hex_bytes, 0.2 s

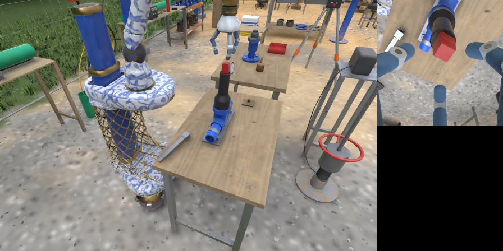R 153 326 884, 0 100 1, 91 0 -42, 69, tips 0 -42 147, 37 21 147, -37 21 146. Base. Camera 1433, -1 64 77, 100 2 0

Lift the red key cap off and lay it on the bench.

80782595880080080094880081F8007E77F780080D7F7800800800800
